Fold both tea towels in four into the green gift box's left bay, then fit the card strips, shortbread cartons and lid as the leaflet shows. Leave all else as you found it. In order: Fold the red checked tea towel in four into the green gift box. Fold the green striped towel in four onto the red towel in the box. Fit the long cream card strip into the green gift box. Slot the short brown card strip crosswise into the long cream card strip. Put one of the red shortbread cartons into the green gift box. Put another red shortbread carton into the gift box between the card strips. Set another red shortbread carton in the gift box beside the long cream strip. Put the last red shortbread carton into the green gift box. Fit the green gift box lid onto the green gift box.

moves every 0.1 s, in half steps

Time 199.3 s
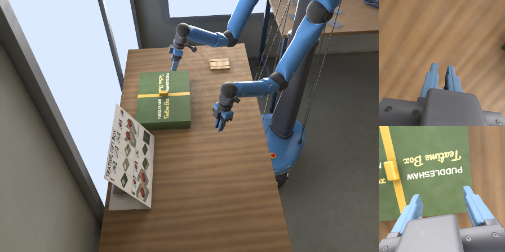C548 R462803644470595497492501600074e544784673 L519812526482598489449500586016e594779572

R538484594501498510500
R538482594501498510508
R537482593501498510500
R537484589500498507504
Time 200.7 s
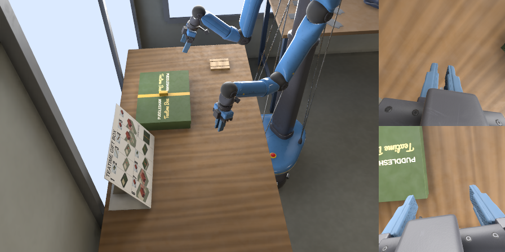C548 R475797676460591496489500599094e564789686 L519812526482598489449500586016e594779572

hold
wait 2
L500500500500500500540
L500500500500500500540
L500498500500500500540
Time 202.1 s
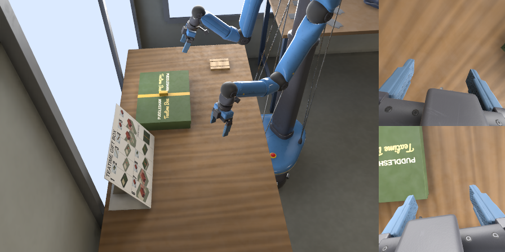C548 R475797676460591496489500599094e564789686 L519812526482598489449500586094e594779572

hold
hold
hold
hold
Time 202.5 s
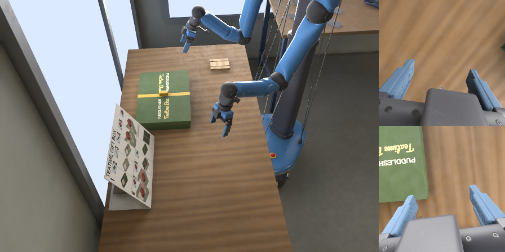C548 R475797676460591496489500599094e564789686 L519812526482598489449500586094e594779572

hold
hold
hold
hold
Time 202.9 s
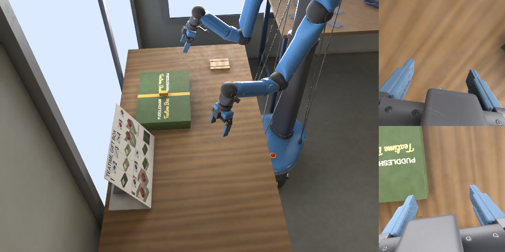C548 R475797676460591496489500599094e564789686 L519812526482598489449500586094e594779572

done
